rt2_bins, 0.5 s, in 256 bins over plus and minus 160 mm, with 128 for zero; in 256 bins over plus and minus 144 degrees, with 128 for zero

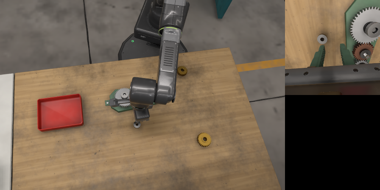R 680 45 73, -1 0 -100, -87 -49 1, 35. Base. Camera 952 85 929, -38 -5 -92, -29 96 7

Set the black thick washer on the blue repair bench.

0 95 123 150 128 128 127 166 128 128 128
